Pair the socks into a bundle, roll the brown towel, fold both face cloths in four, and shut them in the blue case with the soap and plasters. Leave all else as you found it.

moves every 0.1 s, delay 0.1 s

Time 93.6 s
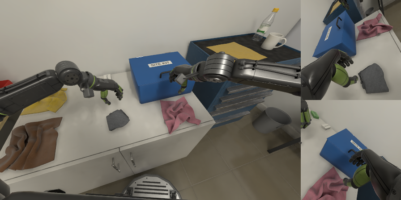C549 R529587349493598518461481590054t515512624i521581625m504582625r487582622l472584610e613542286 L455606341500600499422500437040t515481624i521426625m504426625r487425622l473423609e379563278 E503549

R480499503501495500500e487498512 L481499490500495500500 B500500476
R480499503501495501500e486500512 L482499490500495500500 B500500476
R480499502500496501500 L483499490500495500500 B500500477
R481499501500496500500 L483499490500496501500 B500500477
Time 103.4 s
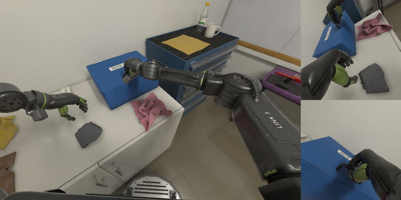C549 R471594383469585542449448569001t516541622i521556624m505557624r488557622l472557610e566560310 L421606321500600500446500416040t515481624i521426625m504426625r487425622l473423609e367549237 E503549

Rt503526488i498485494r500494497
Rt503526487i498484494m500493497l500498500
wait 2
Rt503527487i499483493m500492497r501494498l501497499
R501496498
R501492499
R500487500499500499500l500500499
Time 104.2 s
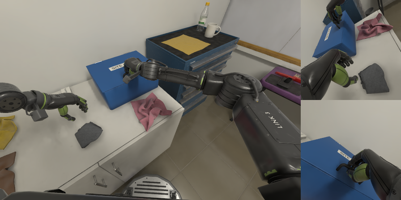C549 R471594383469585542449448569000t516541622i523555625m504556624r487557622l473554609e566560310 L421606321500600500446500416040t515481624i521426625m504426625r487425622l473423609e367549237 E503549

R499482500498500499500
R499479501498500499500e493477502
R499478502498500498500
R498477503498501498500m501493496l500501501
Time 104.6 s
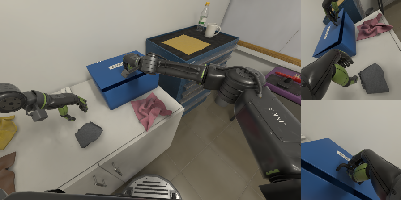C549 R470588384470587540448450570000t516541623i523554625m504555624r487557622l473554608e565554311 L421606321500600500446500416040t515481624i521426625m504426625r487425622l473423609e367549237 E503549

R498477504497501498500
R498476505497501498500
R497477505498500498500r501494498l500499500
R497478506498500498500
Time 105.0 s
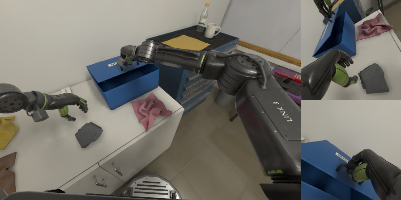C549 R469580386473589536447455572000t516541622i523554625m504555624r487557622l473555609e560545311 L421606321500600500446500416040t515481624i521426625m504426625r487425622l473423609e367549238 E503549

R497477507497501498500
R496478507497501498500
R496479508498501498500
R496480508498501498500
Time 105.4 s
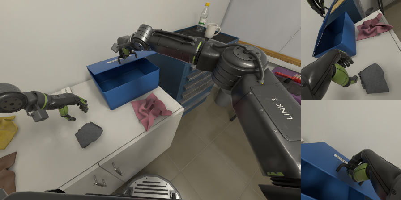C549 R466571389476592532446460574000t516541622i523554625m505554624r488556622l473554609e553540310 L421606321500600500446500416040t515481624i521426625m504426625r487425622l473423609e368549238 E503549

R497482507498500499500
R498485506498500499500
R499489504i497484492r501494497l501498500
R500492502500501500500
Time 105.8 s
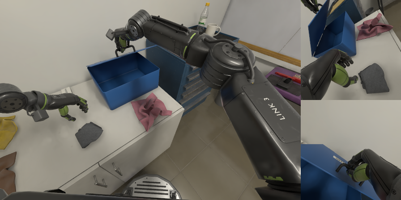C549 R464565392479593529444464575000t516541622i523554625m505554624r488556622l473554609e545538309 L421606321500600500446500416040t515481624i521426625m504426625r487425622l473423609e368549238 E503549

hold
Ri491485492r500496498l499500500
hold
hold
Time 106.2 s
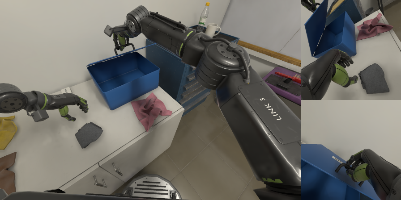C549 R464564393480594529445465575000t517541623i528551624m505552623r488554621l474554609e542538308 L421606320500600500446500416040t515481624i521426625m504426625r487425622l473423609e368549237 E503549

Ri492484492m500496498
hold
hold
Rt504527486i500486494m500494497l502497499
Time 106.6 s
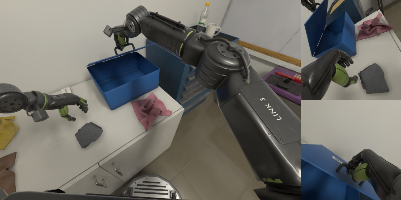C549 R463563393480594529444465575000t515542622i519552624m504553623r488555621l473555610e542538309 L421606320500600500446500416040t515481624i521426625m504426625r487425622l473423609e368549237 E503549

L501498501501499499500
L501495504503498498500
L500493508506497496500
Rl501498499 L499491511509495494500
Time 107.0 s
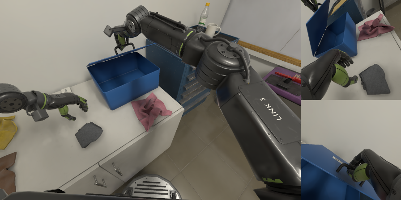C549 R464563393479594529444465575000t515542622i518552624m504552623r488555621l473555609e542538309 L421606322502600502447502415040t515481624i521426625m504426625r487425622l473423609e368549237 E503549

L499490514511494493500
L499489516512493493500
L499489517512493492500
L499489517512493492500
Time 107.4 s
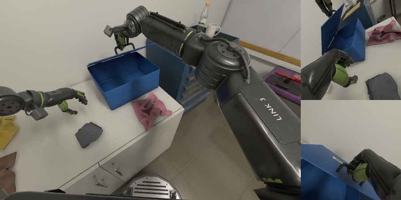C549 R464563393479594529444465575000t515542622i518552624m504552623r488555621l472555609e542538309 L421602329510598517456520413040t515481624i521426625m504426625r487425622l473423609e368548235 E503549

L498489517512492492500t500499500m500501500r500501500
L499488517513492492500
L499488517513493492500
L500489516512494492500
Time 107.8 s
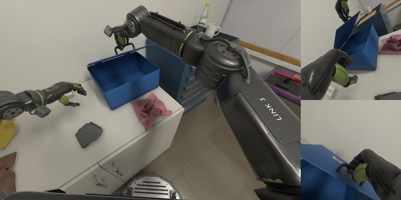C549 R464563393479594529444465575000t515542622i518553624m504552623r488555621l472555609e542538309 L419597337519591536470541414039t515480624i521426625m504427625r487426622l473423609e368548234 E503549

L499489515512493492500i500501500l500501500
Rt505527487i501485493l500499500e497500499 L499489515511493492500e500518503
L499489515511494493500
L500490515511494493500
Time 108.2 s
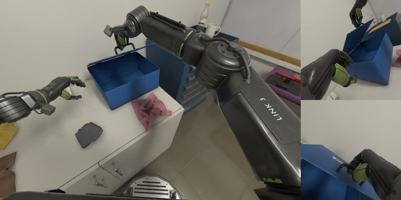C549 R464563393479593529444465575000t515542622i518552624m504552623r488555621l472555609e542537309 L419593345525581553483557420038t515480624i521427625m504427625r487426622l472424609e368553235 E503549

L500489515511494493500
L500488516512493492500
L500488517513493492500
L501488517513493492500
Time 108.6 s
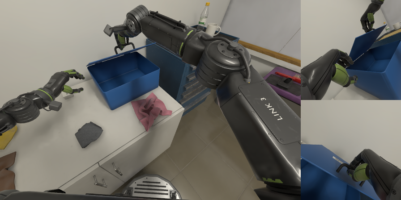C549 R464563393479594529444465575000t515542622i517552624m504552623r488555621l472555609e542537309 L418589353527569567498571429038t515480624i521427625m504427625r487426622l472424609e368557239 E503549

L501488517513493491500r500501500l500501500
L501488516513494491500t500495500i500502500m500501500
Re497502500 L501489516512494491500t500499500i500501500e505495529
L502490516511494492500e506499529
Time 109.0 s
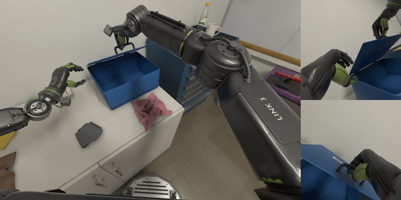C549 R463563393479594529444465575000t515542622i517552624m504552623r488555621l472555609e542537308 L418584362527551582514582444037t515479624i521427625m504427625r487427622l472425609e369552251 E503549

Ri503484493r501496499l500498499e497502500 L502492514510494493500e506502525
L501492510508495495500e505502520
L501495506505497496500e504502514
Re496499500 L501496503503498498500e502503507
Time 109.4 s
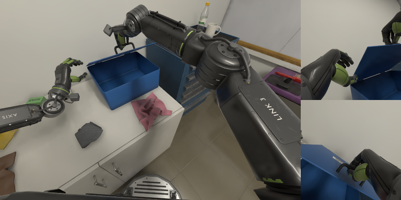C549 R463563393479594529444465575000t515542622i517552624m504552623r488555621l471555609e542538308 L418580368525536590526587458036t515479624i521428625m504428625r487427622l472425609e371553261 E503549

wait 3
Ri503483492r500496498l500499500
hold
L503498499
L504498499
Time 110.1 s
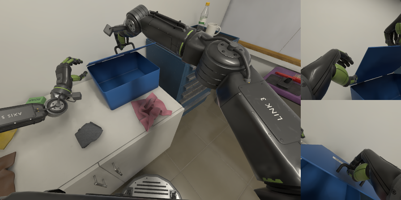C549 R463563393479594529444465575000t515542622i517552624m504552623r488555621l471555609e542537308 L417579369524533591529588461036t515479624i521428625m504428625r487427622l472425609e372553263 E503549

hold
L502498499
hold
hold
L502499503
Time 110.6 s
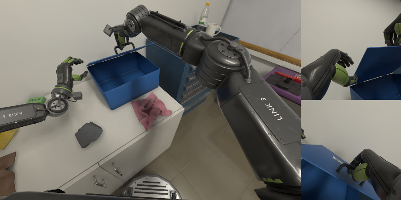C549 R463563393479594529444465575000t515542622i517552624m504552623r488555621l471555609e542537308 L418579370524533591529587461036t515479624i521428625m504428625r487427622l472425609e372553263 E503549

Rt504527486i503482491l500498500 L504501508r500501500l500501500
L505503512t500495499i500502500m500501500e506505513
L506504515t501500500i500499500m501500500r500502500l500502500e507507515
Ri501484492 L506505518t500495500i500502500m500501500e508506518
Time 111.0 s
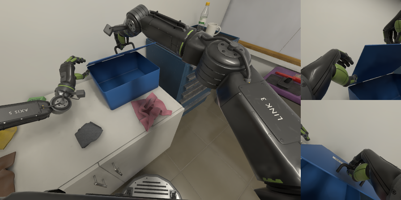C549 R464563393479594529444465575000t515542622i519552624m504552623r488555621l471555609e542537308 L419580374524533591529588461033t515477624i521429625m504428625r487428622l472426609e373553267 E503549

L507505520t500502500i500499500m500499500l500502500
L506506518t500495500i500503500m500502500r500501500l500501500
Ri502482491l500497500 L505504515t500501500i500502500
L504502511t500496500m500501500
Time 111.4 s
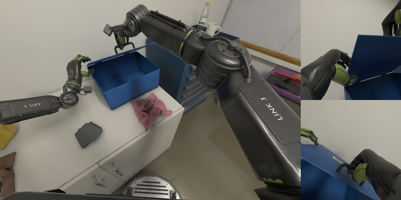C549 R463563393479594529444465575000t514542622i517552624m504552623r488555621l471555609e542537308 L421583382524533591529588461030t515475624i521430625m504429625r487430622l472428609e377556274 E503549

Ri501483492 L504501508t500502500m500501500
Ri498487494l499496499 Lt500501500
hold
hold
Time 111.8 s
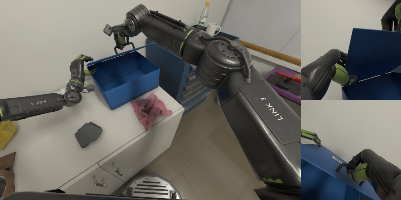C549 R464563393480594529444465575000t516542623i521552624m504552623r488555621l472554610e542537308 L422584386524533591529588461030t515475624i521431625m504430625r488430622l472428609e379557278 E503549

hold
Lt500501500i500499500r500502500l500503500
Lt500495499i500502500m500501500
Lt500498500m500502500r500502500l500502500
Lt500493499i500504500
R502498498499501502500 Lt500502500i500499500m500499500
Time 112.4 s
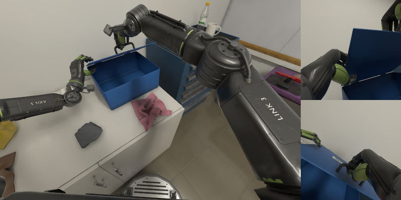C549 R464563393480594529444465575000t516542623i521552624m504552623r488555621l472554610e542537308 L422584386523533591529588461025t515473624i521433625m504432625r488432622l472430609e379557278 E503549

Lt500495499i500503499m500502500
Rr500497499l500497499 Lt500503501i500499500m500501500r500502500l500502500
Lt500496500i500503500
Lt500501501i500501501m500502500
Lt501494499i500503500
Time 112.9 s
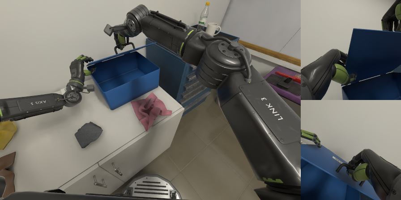C549 R464563393479593529444465575000t516542623i521552624m504552623r487555621l472554610e542537308 L422584386523533591529588461021t515470624i521435625m504433625r488434622l472432609e379557278 E503549

R501498498499501501500 Lt500499500m500504500r500502500l500502500
Lt500495499i500503499m500501500
Lt499502501i500501500m500502500r500502500
Lt500497500i500502500
Lt500500501m500503500r500503500l501503500
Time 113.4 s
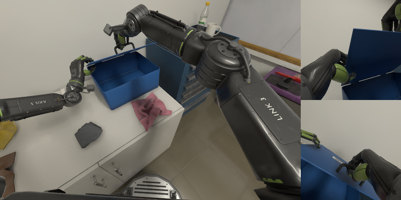C549 R464563393479594528444465575000t516542623i521552624m504552623r487555621l472554610e542537308 L422584386523533591529588461015t515468624i521438625m504437625r488436622l472434609e379557278 E503549

Rr501496498l501496499 Lt501494498i500503499
Lt500499500i500503500m500504500r500504500l500504500
Lt500494498m500501499
Lt501487495i499506498m500503498
Lt502478492i499511496m500505498r500503500l500504500
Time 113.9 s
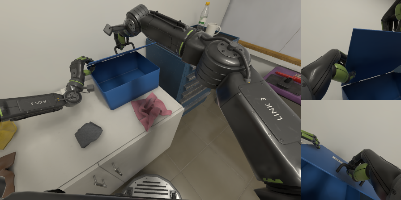C549 R464563393479594528444465575000t516542623i521552624m504552623r488555621l472555610e542537308 L422584386523533591529588461008t516464623i521441625m504440625r488440622l472438609e379557278 E503549

Lt502485494i499509496m500504499r500503500
Lt501489496i500508497
Lt501487494i500510496m500504498r500504498
Lt502484493i500511496m500505498r501505498
Lt503480490i499513495m500506498
Lt503477488i499515494m500506497
Lt503476487i499516493m501507497l500502500
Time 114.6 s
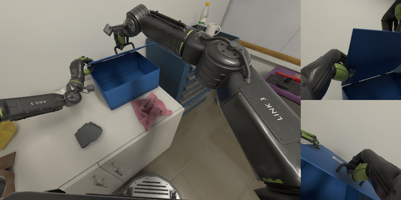C549 R463563393479594528444465575000t516542623i521552624m504552623r488555621l472555610e542537308 L422584386523533591528588461000t516456621i522443624m504443624r488443622l472443609e379557278 E503549

Lm501508497
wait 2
R501498498500500500500t501514494i499493497m500498499r500498499l500498499
Rt500499500i500499500m500499500r500499500l500500501
R501498498500501501500t500498500i500502500m500502500r500502500l500502500
Rr500502500
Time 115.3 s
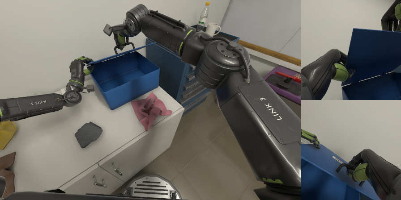C549 R463563393480594529444465575000t515541623i521553624m504552624r488555621l472554610e541537308 L422584386523533591528588461000t516456621i522443624m505443624r488443622l472444609e379557278 E503549

R502499498l501501499 L501498499
Rl500501500
Rt500498500i500503500m500504500r500503500l500504500
Rt500497500
